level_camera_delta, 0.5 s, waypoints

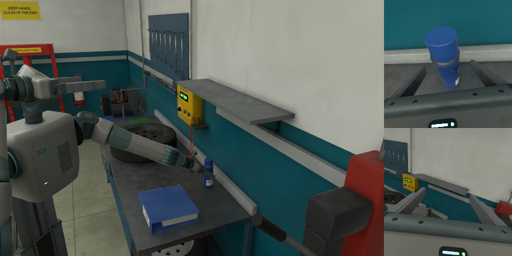R -313 174 838, 67 7 74, 75 -5 -66, 128. L 106 972 1685, 69 59 41, 51 0 -86, 128. Camera 1890, 0 36 93, 100 0 0

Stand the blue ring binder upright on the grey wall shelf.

R499500498500500500500 L425461438538537522500
